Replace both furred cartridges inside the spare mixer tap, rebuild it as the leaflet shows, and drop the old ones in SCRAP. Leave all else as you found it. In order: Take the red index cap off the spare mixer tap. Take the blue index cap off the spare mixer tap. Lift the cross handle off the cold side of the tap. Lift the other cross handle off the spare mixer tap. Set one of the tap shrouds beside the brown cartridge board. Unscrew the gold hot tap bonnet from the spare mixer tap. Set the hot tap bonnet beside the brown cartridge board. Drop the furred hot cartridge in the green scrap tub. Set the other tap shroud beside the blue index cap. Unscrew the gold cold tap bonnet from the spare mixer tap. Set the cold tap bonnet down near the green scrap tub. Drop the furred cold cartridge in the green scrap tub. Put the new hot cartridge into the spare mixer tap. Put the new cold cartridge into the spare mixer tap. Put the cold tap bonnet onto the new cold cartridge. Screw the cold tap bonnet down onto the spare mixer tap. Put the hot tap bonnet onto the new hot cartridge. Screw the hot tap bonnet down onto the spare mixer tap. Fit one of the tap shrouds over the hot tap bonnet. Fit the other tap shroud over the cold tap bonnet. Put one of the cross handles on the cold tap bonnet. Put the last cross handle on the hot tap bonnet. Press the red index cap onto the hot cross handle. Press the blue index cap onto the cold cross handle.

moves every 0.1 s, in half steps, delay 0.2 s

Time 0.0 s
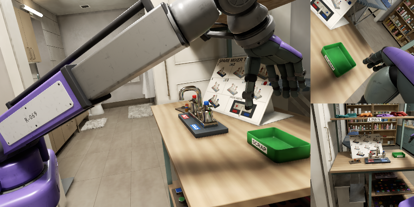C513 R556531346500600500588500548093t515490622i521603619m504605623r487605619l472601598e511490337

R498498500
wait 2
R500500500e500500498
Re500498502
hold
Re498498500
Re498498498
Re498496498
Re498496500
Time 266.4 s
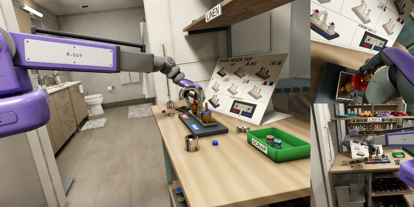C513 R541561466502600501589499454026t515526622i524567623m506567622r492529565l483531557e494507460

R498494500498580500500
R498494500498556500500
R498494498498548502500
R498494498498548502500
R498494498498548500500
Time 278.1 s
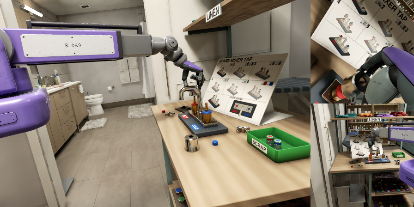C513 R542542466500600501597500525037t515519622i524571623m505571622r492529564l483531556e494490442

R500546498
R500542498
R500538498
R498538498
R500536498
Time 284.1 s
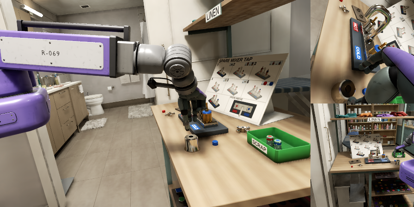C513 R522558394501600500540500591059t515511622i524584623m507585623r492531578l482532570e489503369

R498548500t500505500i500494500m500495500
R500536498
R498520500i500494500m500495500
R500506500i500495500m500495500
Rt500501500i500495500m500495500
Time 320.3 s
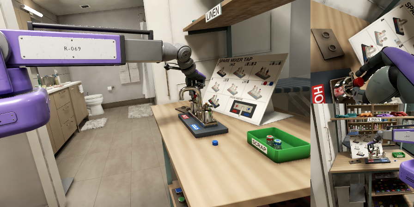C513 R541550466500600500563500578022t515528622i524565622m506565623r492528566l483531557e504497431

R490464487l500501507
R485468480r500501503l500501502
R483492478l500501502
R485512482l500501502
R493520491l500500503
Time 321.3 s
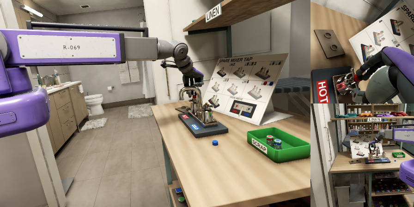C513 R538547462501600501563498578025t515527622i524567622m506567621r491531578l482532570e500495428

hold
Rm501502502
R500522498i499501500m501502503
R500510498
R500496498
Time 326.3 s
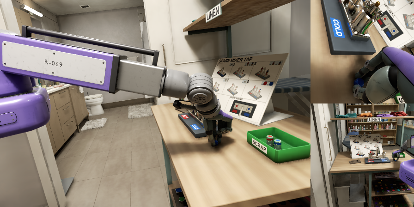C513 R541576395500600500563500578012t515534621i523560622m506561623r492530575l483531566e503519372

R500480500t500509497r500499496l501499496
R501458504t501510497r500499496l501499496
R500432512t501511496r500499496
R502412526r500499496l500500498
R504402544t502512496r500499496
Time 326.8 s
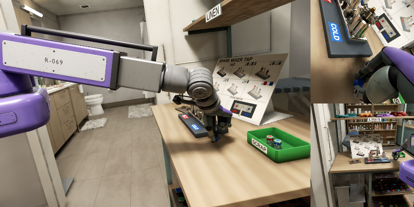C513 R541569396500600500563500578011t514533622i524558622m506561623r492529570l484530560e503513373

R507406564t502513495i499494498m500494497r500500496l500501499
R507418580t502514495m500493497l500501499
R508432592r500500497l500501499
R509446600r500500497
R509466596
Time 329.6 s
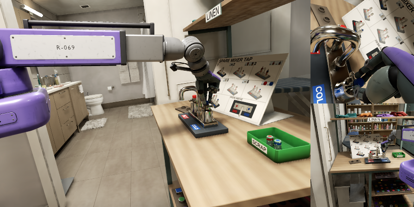C513 R545550429500600500563500578014t515532622i525560622m507562623r492528565l483531557e506496400

Rt500495500i500504500m500504500
Rt500496500i500505500
R498496500m500503500r500500501
R498490500m500502500r499501506l500499505
R495478495t500499500i500501500l500501509
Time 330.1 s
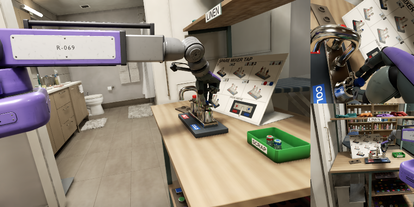C513 R545550429500600500563500578022t515528622i524565622m507566623r492528565l483531557e506497400

R490464485i500501500l500501506
R487468480i500502500r500501503l500501503
R485492478r500501503l500500505
R488514484r500501503
R493522491r500501503l500500504
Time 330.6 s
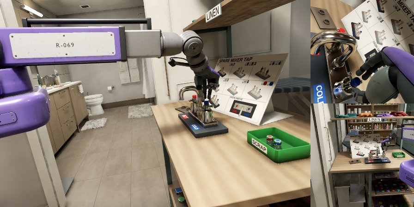C513 R543544426500600500563500578025t514527622i524567622m507568623r492530572l482531564e503492398

R497522496r500501503l500501502
R500524498i499500501l500501502
R500526498
Rm499501502l500501502
R499526496m500502502
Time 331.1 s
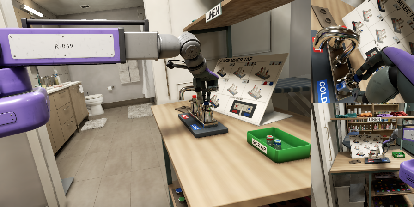C513 R542547425501600501563498578025t514527622i524568623m507567622r492531577l482531569e502495397

Rm500502502
Ri500501500
R501522496
R502510498m500502503
R502498498
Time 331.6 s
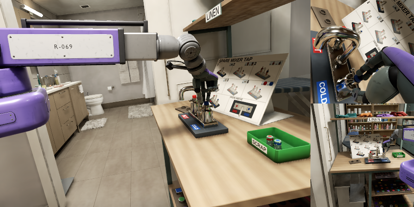C513 R542547425502600502563497578025t514527622i524568623m506567622r492531578l482532570e502495396

R502486498m500502503
R500478498m500503502
R500480498m500501500
Rm500499498
hold
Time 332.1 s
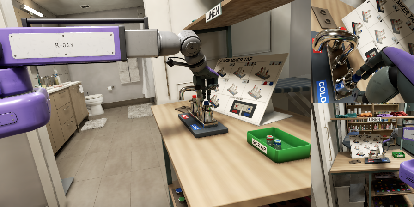C513 R542544425500600500563500578027t514527622i524568623m506570625r492531578l482532570e502492397

hold
hold
R487474496t501496501i500503500m500503500
R473446494t501493500i500507500m500506500
R460422489t500490500i500510500m500509500
R456414488t500489500i500511500m500511500
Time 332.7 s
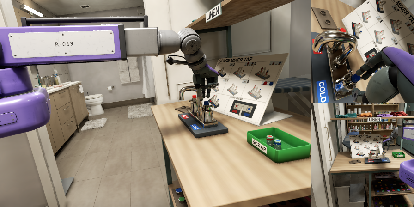C513 R541542424500600500563500578027t515527622i524569623m506569623r492531578l482532570e502490396

R460422489t500489500i500511500m500511500
R469438492t500488500i500511500m500511500
R483464494t500488500i500511499m500511500
R494486497t500489500i500509499m500511500
Ri500506499m500507500
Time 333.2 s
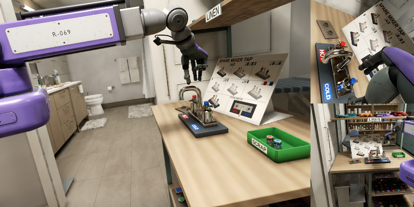C513 R532523422500600500563500578063t515509622i524587623m506586623r492531578l482532570e492474394

hold
hold
hold
hold
hold
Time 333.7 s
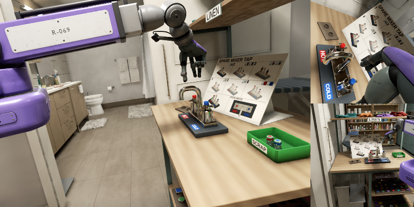C513 R531523422500600500563500578079t515500622i524594622m506595623r492531578l482532570e492474394

hold
hold
hold
hold
hold
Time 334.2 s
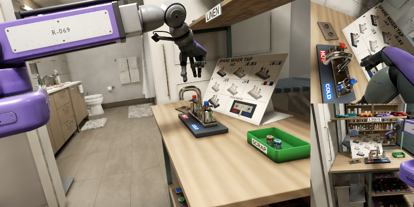C513 R531523422500600500563500578079t515500622i524594622m506595623r492531578l482532570e492474394

done
